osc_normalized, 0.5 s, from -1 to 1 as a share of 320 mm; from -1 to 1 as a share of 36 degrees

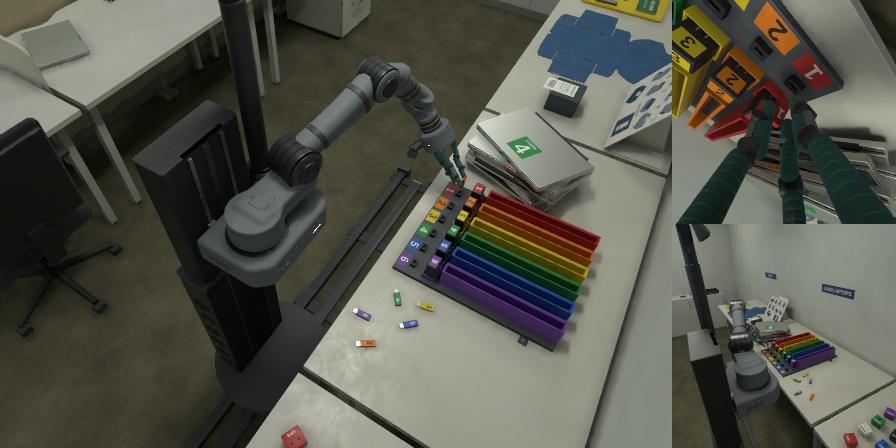R 358 603 81, 59 4 -81, -81 2 -59, 21. Base. Camera 591 -477 1192, -33 51 -79, 84 54 0

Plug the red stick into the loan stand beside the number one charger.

[-0.002, -0.002, -0.024, 0.008, -0.012, 0.000, 0.99, 0.000, 0.000, 0.000]
